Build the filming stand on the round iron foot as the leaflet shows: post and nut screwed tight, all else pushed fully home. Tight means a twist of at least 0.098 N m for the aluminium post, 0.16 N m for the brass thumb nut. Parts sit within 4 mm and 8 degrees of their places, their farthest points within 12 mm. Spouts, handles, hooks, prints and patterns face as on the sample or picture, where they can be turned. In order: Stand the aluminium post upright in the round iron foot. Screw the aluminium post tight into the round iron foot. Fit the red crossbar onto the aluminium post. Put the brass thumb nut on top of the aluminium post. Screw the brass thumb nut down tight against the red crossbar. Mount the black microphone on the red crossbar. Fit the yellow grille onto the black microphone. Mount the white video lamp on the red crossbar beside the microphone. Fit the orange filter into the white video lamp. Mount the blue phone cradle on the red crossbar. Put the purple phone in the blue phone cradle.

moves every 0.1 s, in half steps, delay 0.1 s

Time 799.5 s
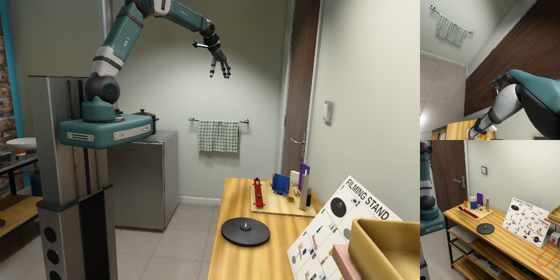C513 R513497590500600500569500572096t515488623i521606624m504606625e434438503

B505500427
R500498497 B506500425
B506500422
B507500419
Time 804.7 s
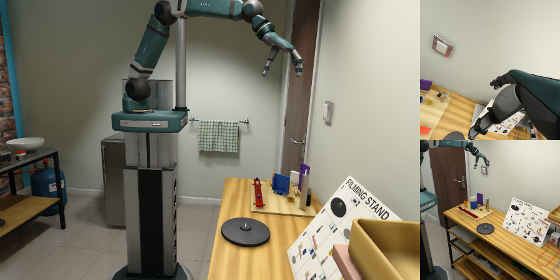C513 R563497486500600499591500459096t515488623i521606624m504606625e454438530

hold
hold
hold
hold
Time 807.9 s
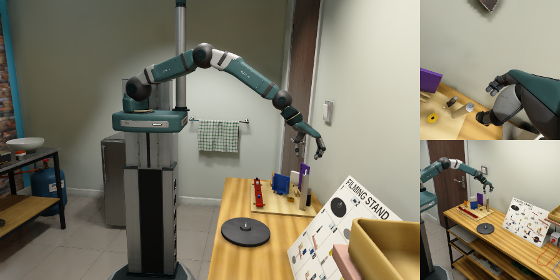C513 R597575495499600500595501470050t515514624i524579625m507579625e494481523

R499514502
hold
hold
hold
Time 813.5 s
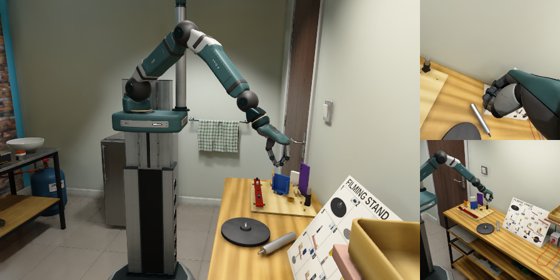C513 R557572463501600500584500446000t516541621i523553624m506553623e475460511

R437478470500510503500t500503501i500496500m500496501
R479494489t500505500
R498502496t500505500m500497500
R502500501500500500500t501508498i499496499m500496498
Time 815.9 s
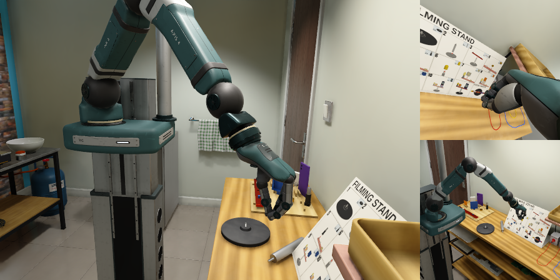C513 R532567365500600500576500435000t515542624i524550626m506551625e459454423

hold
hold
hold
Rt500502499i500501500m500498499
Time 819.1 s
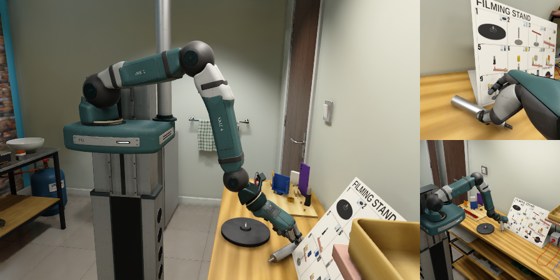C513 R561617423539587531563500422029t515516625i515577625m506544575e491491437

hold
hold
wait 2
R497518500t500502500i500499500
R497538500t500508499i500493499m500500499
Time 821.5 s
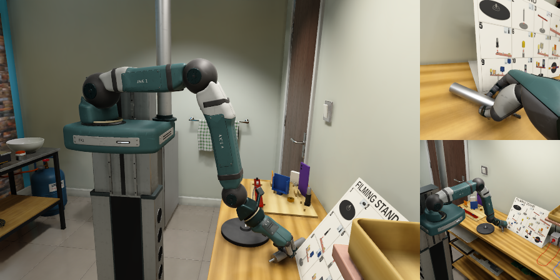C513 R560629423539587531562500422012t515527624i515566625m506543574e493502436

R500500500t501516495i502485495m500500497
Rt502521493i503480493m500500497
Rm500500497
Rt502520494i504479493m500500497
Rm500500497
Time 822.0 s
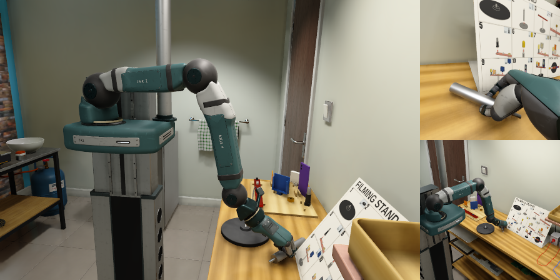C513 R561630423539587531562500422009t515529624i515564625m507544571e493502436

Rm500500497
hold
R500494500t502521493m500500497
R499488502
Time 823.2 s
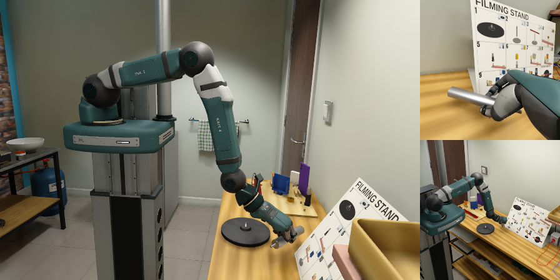C513 R559618423539587531562500422010t514529624i517564625m507545563e491491437

hold
Rt505521493
hold
hold
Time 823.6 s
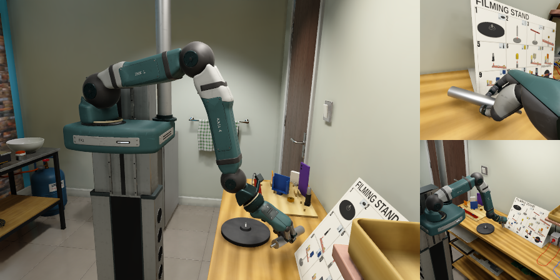C513 R559618424539587531562500422010t515529624i517564625m507545563e491491437

R482472507496496499500
R466448514489488501500
R465444523477476500500
R470456533467466500500
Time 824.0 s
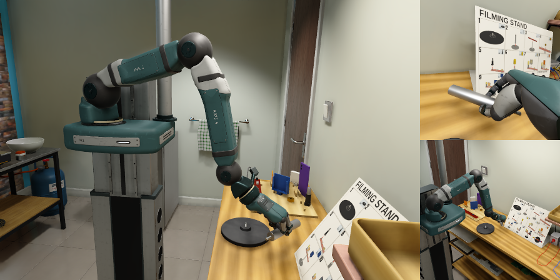C513 R555611425537589528567496426010t516529624i517564625m507545563e489485437

R479468537463460502500
R484474538460460502500
R484476538460460502500
R482478537459460501500
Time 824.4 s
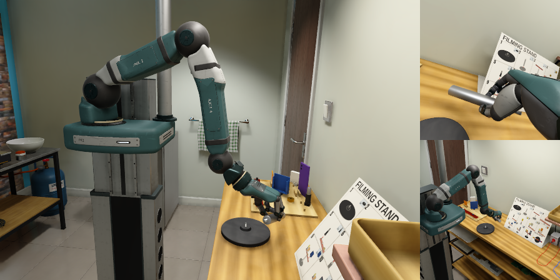C513 R550605432530595511585479452010t516529624i517564625m507545563e487477442

R482478537460462500500
R479478537460462500500
R479478537458462498500
R478480536458462498500
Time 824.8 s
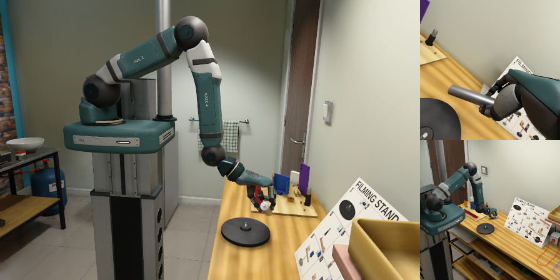C513 R546600438530595490594469486010t516529624i517564625m507545563e486473447

R477480533458464498500
R477480533457464497500
R476482535455464496500
R474482533455466496500
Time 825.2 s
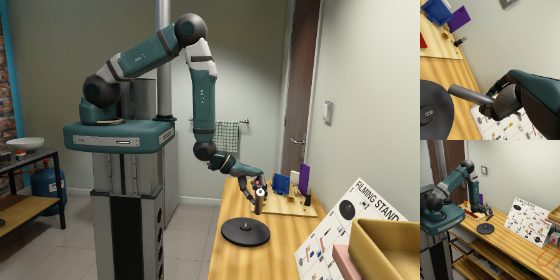C513 R541596445538586466592470526010t517529624i517564625m507545563e485470453

R474482531455466496500
R474482531455468496500
R473486529455468493500
R474494528455470493500
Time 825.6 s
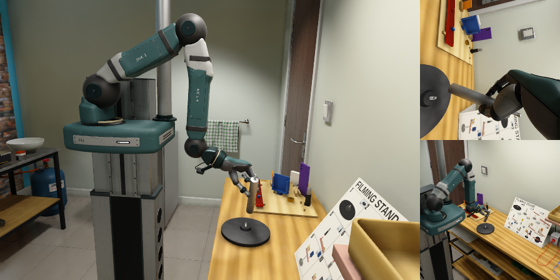C513 R536592450550573452582479553010t517529624i517564625m507545563e484469457

R479518521462476494500
R483538515474482495500
R491532508484490498500
hold
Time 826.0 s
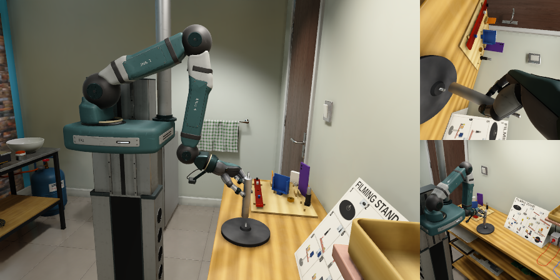C513 R532596454561558445571491570010t517529624i517564625m507545563e489476460

hold
R497498500
hold
hold
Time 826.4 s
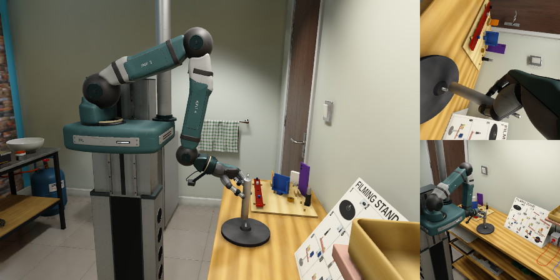C513 R532596454561557445571492570010t518529624i517564625m507545563e490477461

hold
hold
hold
R500502500493496500500
R503504500487494497500
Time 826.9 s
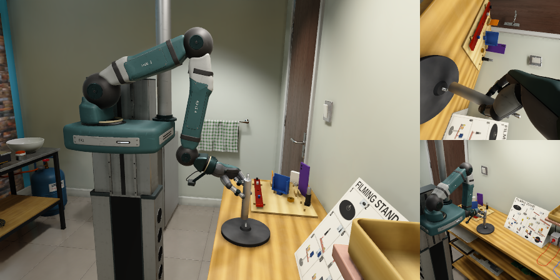C513 R532596454561557445571492570010t518529624i517564625m507545563e489477461

R503506500484492498500
R502508501484492501500
R500504500490496500500
hold
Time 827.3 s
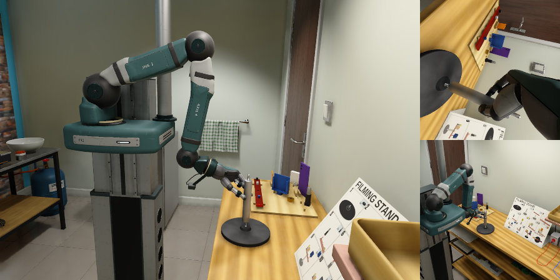C513 R533598454565550442567500575010t518529624i517564625m507545563e491480461

R498498499500500500500
hold
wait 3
R499504502498500499500
R499510502497498500500
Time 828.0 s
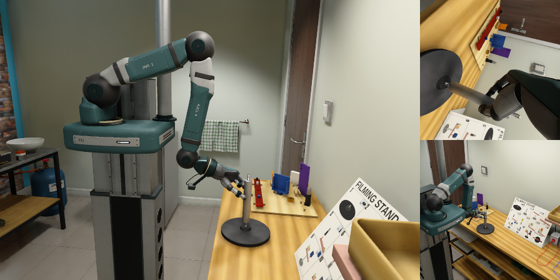C513 R533598454565549442566500575010t518529624i517564625m507545563e491480461

R500514500
R500512500
hold
hold
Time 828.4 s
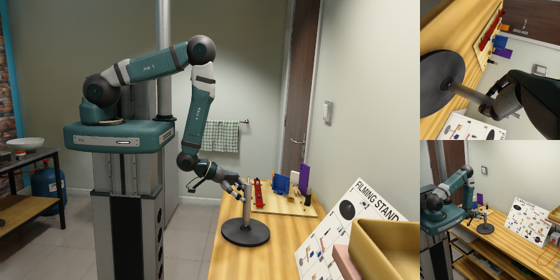C513 R533601454565549442566501575010t518529624i517564625m507545563e492483461

hold
R500504500
R500508500
R498506499
hold
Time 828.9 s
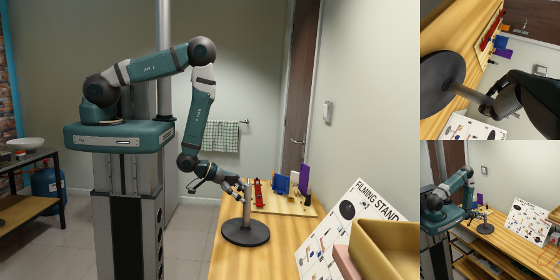C513 R533602454565549442566501575010t518529624i517564625m507545563e492484461

hold
R500500500t501515496i501484495
Rt500505499i500495499
Rt500499500i500501500
Rt500497500i500503500
Rt501495500i501505500
Rt499489500i500511500m500499505
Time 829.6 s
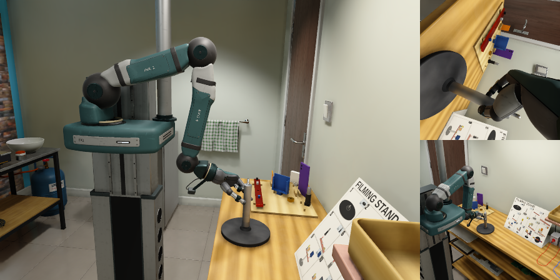C513 R533602454565549442566501575014t518526624i517566626m507545563e492484461

Rt498491500i499509500m500500506
Rt498495500m500500506
Ri498501500m500500506
Rt499500500
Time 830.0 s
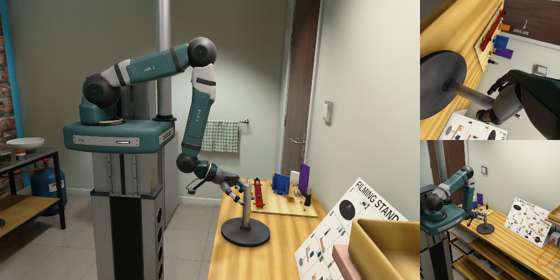C513 R533602454565549442566501575028t516517624i516576626m507544570e492484461

Ri499500500m500499503
hold
R499498502
R495488504
R490476507500498500500
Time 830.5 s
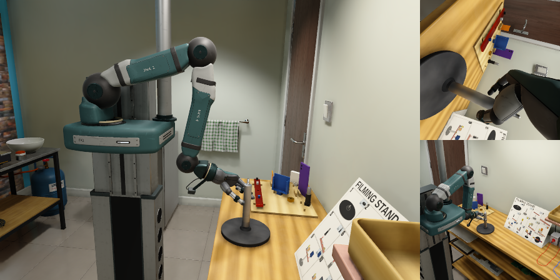C513 R533601454565549442566501575027t515517624i515576626m507543574e492484461

R483462512498496499500
R482456514
R488470509500498500500
R496490505
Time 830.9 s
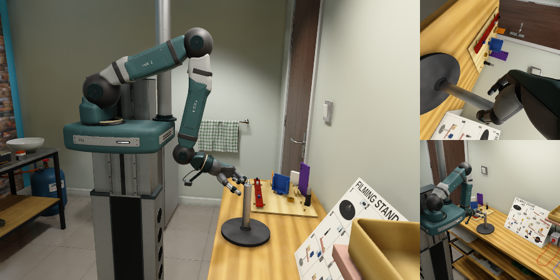C513 R530594456567548443564501577027t515517624i515576626m507543574e489477463

hold
hold
hold
Rt500497501i501505501m499500505
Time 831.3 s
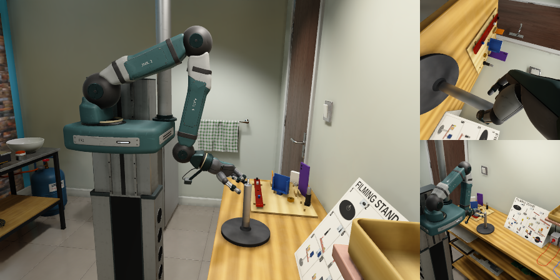C513 R530593457567549444564501577027t515517624i515576626m507543574e489476463

Rt500488501i503515501m499502521
Rt500478500i505520500m498524542
Rt500476498i506523497m500555543
Rt500482498i506515498m501553527
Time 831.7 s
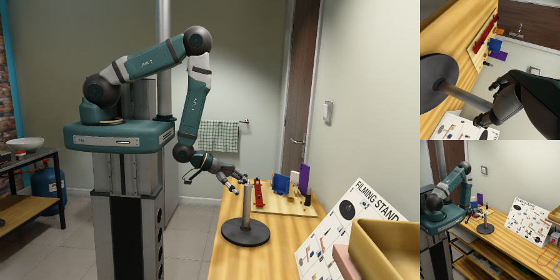C513 R530593457567549444564501577070t515497625i520597626m504566618e489476463

Ri504508498m502538508
Rm501517500
hold
Rt500506501i500493501m500494499
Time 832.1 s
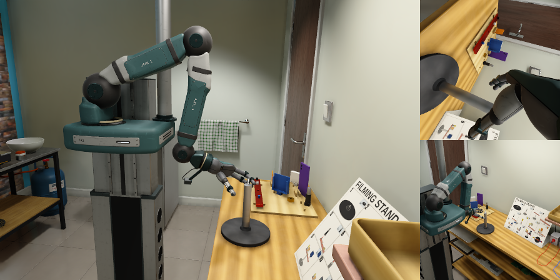C513 R530593457567549444564501577096t515488623i524605624m506604625e489476463

Rt500516501i500483501m500488500
R500498500t500516501m500487500
Rt500513500i500487500m500487500
Rt500513500i500487500m500488500
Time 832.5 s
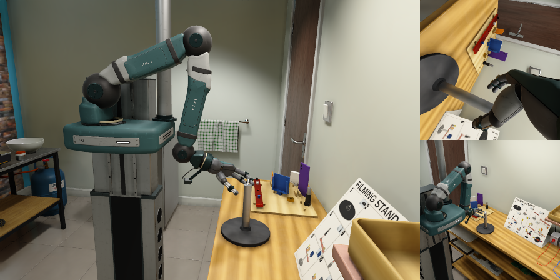C513 R530593457567549444564501577069t515505624i524588625m506590625e489476463

Rt500513500i500488500m500488500
Rt500505500i500495500m500490500
Rt500503500i500497500m500495500
Rt500499500i500500501m501500500
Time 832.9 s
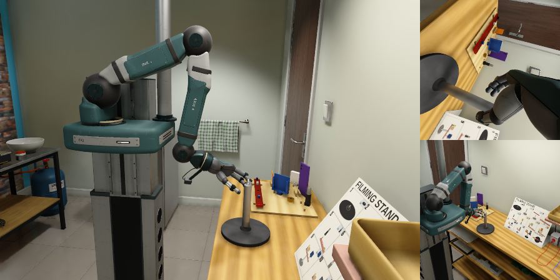C513 R530593457567549444564501577048t515515624i524577625m506578625e489476463

Rt500505500i500497500m500499500
Rt500503500i500499500
Rt500507499i500496499m500496499
Rt499500500i500501500m500499500
Rt500499500i500501500
R501500498499500504500
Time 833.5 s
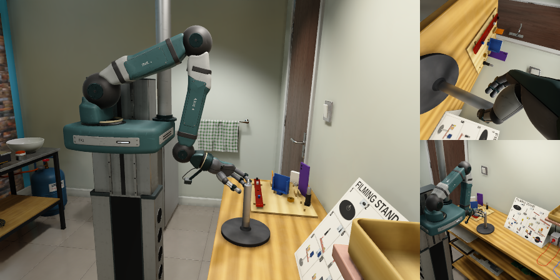C513 R530593457567549444564501577040t515520624i524574625m506575625e489476463

R508498496499500532500t500499500
R515494494497500560500
R518492493494496574500
R518492493488490579500
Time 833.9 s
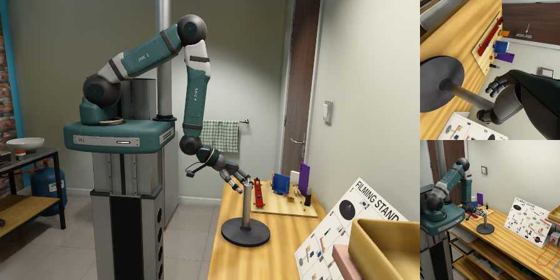C513 R531593456555561443562516577043t515518624i524576625m506576625e482465462

R518494493485480579500
R511496496475456569500
R501498498472430554500
R494500498472412539500
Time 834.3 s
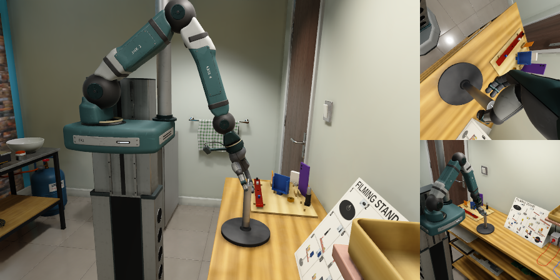C513 R534593454528575440520557580043t515518624i524576625m506576625e476458462

R492502497475406529500
R492502494480402523500
R493500492485402523500
R497498490489400524500
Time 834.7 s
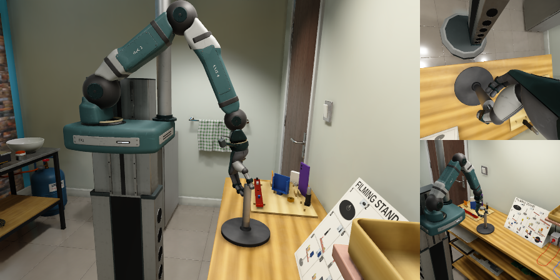C513 R533593454548573452463567564043t515518624i524576625m506576625e477458462

R497498490493404522500
R498500493498438516500
R500500497501476506500
hold
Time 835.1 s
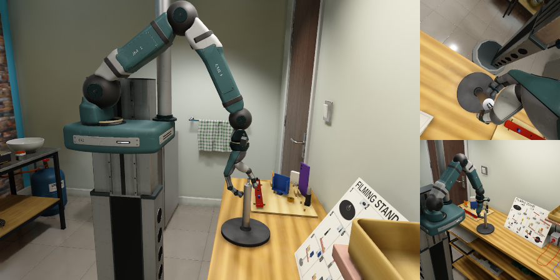C513 R533593453558580482424560523043t515518624i524576625m506576625e478459461

R500498500500500500500
hold
R500500500
hold
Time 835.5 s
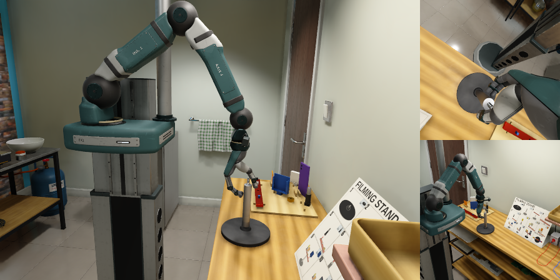C513 R533593453558580484423560522043t515518624i524576625m506576625e478459460

hold
Rt500505500i500495500m500495500
R498498499
Ri500495500m500495500
R500500500500508500500t500499500i500495500m500495500
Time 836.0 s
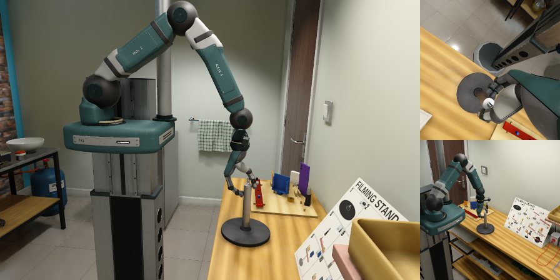C513 R533593453558580483423560522035t515521624i524571625m506572625e478459460

R502500504500546500500i500495500m500501500
R506500509500588500500i500495500m500501500
R510500510500608500500t500501500i500499500m500499500
R511500509500612500500t500506499i499498499m500496499
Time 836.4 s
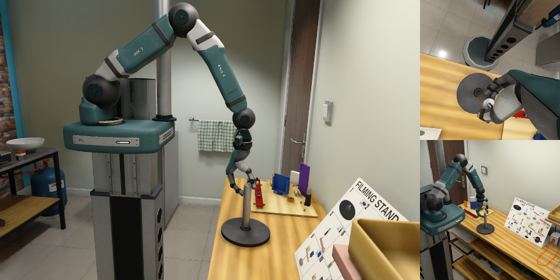C513 R533593454541580456445560558034t515520624i524567626m506571625e479461462

R512500507498612499500t501507499i499498499
R512500504500612500500t500506499i499497499m500495499
R514500501498612499500t500506499
R514500498498612499500t500508499i499496499m500494498
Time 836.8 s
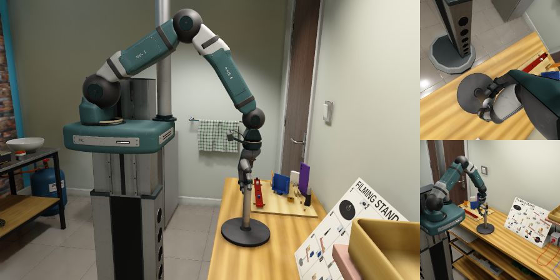C513 R534593454501580440497560580032t515522624i524568625m506571625e482464462

R514500495498612499500t500509499i499495499m500494498
R513500493498612499500t500510498m500493498
R510500490498612499500t500511498i499494499
R509500489500612500500t500512498m500493498
